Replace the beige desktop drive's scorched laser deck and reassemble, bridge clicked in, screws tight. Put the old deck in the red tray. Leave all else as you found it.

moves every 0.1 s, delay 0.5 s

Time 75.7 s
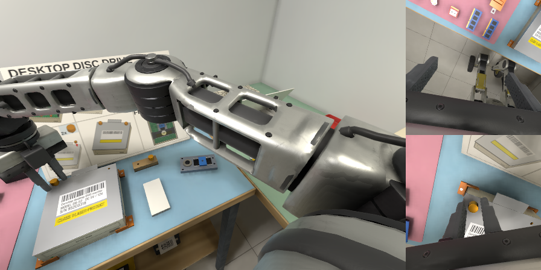C538 R411587314500600500553500585024e483526314 L398537251500600500576500565110e402484179 E460538

R500500500500561500500
R500501500500561500500
R500500500500561500500
R500500500500561500500
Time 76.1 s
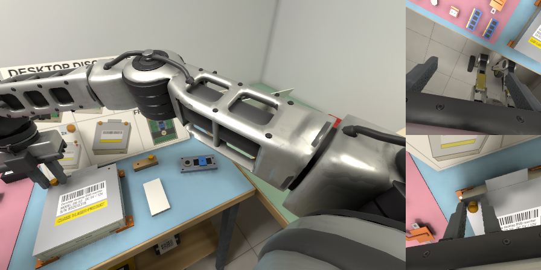C538 R411587314500600500599500517024e483525313 L398537251500600500576500565110e402484179 E460538

R500500500500561500500
R500500500500561500500e500493498
R500499500500561500500
R500500500500561500500
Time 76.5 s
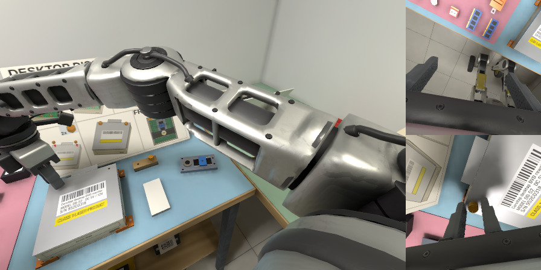C538 R411587314500600500575500434024e483524313 L398537251500600500576500565110e402484179 E460538

R500500500500561500500
R500500500500561500500
R500500500500561500500
R500500500500561500500
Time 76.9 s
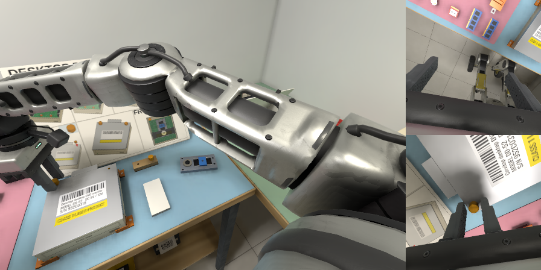C538 R411587314500600500495500400024e483522312 L398537252500600500576500565110e402484179 E460538

R500500500500561500500
R500500499500561500500
R500500500500561500500
R500500500499561500500e498492495
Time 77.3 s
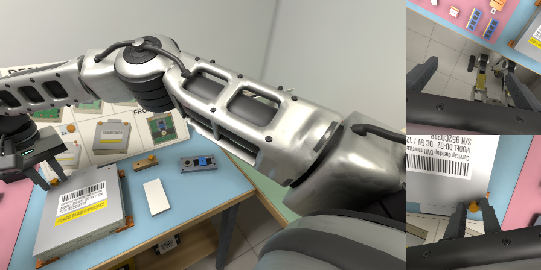C538 R411587314500600500419500442024e483520312 L398537251500600500576500565110e401484179 E460538

R500500500499561500500
R500499500500557500484
R500500500500536499500
R500500500500514500500
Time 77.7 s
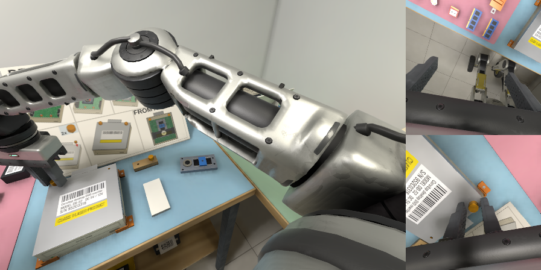C538 R411587314500600500404500527024e482519311 L398537251500600500576500565110e401484179 E460538

hold
R500500500500495500500
R500500500500474500500
R500500500500452500500
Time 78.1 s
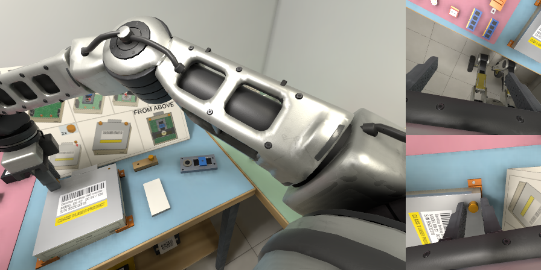C538 R411587314500600500455500589015e481516309 L398537251500600500576500565110e402484179 E460538

R500500500500442500500
R500500500500440500500
R500500500500439500500
R500500500500439500500
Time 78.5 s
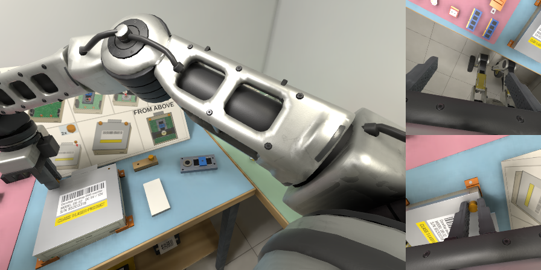C538 R411587314500600500454500589014e482516309 L398537251500600500576500565110e402484179 E460538

R500500500500439500500
R500500500500439500500
R500500500500439500500
R500500500500439500500
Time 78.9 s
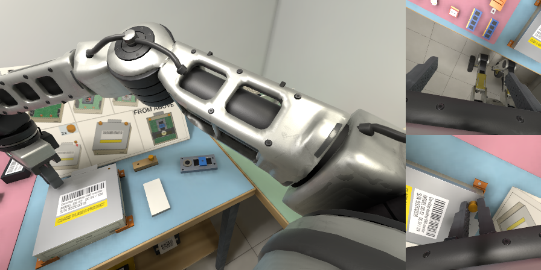C538 R411587314500600500403500525014e482519311 L398537251500600500576500565110e402484179 E460538

R500500500500439500500
R501500500500439501500
R501500500500439501500
R501500500500439500500
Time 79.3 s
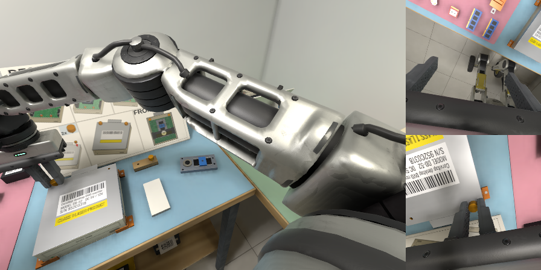C538 R411587314500600500420500440014e482521312 L398537251500600500576500565110e402484179 E460538

R500500500500439500500
R500500500500439500500
R500500500500439500500
R501500500500439500500e501498500
